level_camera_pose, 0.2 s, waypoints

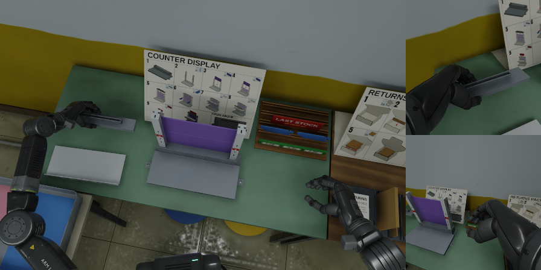R 301 837 172, -57 75 34, 23 -25 94, 18, tips 15 30 124, 21 64 126, 3 64 125, -12 65 122, -28 67 110. L -383 1087 493, 44 90 1, -14 8 -99, 38, tips 15 -22 125, 21 -76 126, 4 -75 126, -12 -84 122, -28 -86 109. Base. Camera 1163, 2 93 37, 100 -2 0
R575709293443575534523475594018t500500500i500500500m500500500r500500500l500500500 L404772373544590501486508401038t500500500i500500500m500500500r500500500l500500500 B500500500

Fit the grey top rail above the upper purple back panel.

R575709293443575534523475594019m500501500r500501500l500501500 L404772373544590501486508401024t502474493i500509499m500514495r500501500
